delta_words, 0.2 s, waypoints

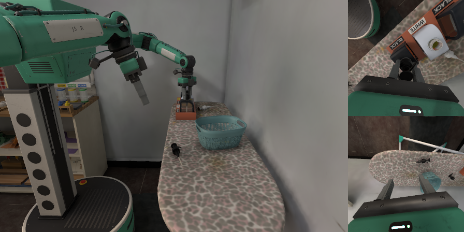R -96 166 616, 33 94 7, -21 0 98, 71. L 76 327 1206, 0 100 0, 77 0 64, 32. Base. Camera 1170, 0 35 94, 100 1 0

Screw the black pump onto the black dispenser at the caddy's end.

R right 0 tipaway 0 L left 1 down 1 cw 29 close 10 B500500500
